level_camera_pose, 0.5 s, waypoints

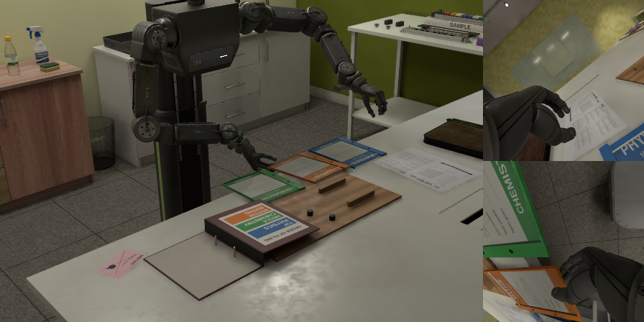R 86 916 2013, 96 -1 -30, 1 100 0, 22, tips 12 22 105, 18 56 106, 4 56 106, -10 57 103, -23 59 92. L 465 770 2108, 26 88 -40, -59 47 66, 25, tips 12 -21 104, 20 -58 106, 5 -58 105, -8 -34 56, -18 -33 50. Base. Camera 920, -1 41 91, 100 3 0
R521729753596499470501600500022t500500500i500500500m500500500r500500500l500500500 L616693777526588460441547566025t500500500i500500500m500500500r500500500l500500500 B500500500

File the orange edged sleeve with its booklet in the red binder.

R524729752595500470501600500010t500507500i500494500m500494500r500494500l500495500 L616692777526588460441547566025t500501500r499500500l500500501
